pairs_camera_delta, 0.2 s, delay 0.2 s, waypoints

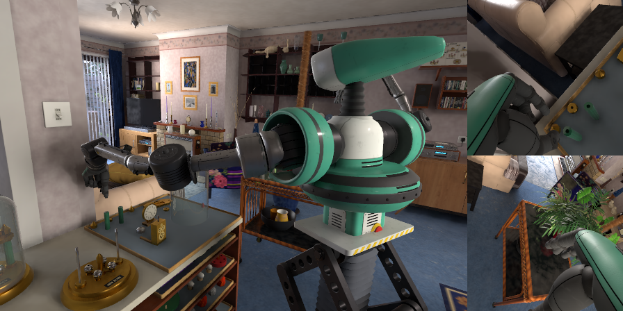R 534 -256 1213, -3 97 23, -47 -21 85, 96, tips 15 -12 123, 21 106 124, 4 106 125, -13 107 122, -28 104 102. L -481 140 958, 5 96 27, 61 19 -77, 12, tips 16 -28 123, 16 -67 125, 6 -44 73, -10 -40 66, -21 -39 59. Base. Camera 1332, 4 -97 -22

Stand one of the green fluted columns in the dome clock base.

R: position x=+0 y=+0 z=+0 rotation rx=-0.1 ry=+0.7 rz=+0.3 thumb thumb_x=+0 thumb_y=+0 thumb_z=+0 | L: position x=-2 y=+44 z=+10 rotation rx=+5.8 ry=-9.5 rz=-7.4 grip=+3 thumb thumb_x=+0 thumb_y=+3 thumb_z=+1 index index_x=-1 index_y=-2 index_z=+1 middle middle_x=+0 middle_y=+0 middle_z=+1 ring ring_x=+0 ring_y=+0 ring_z=+1 little little_x=+0 little_y=+0 little_z=+1 | base forward=+0 left=+0 turn_left=+0.0
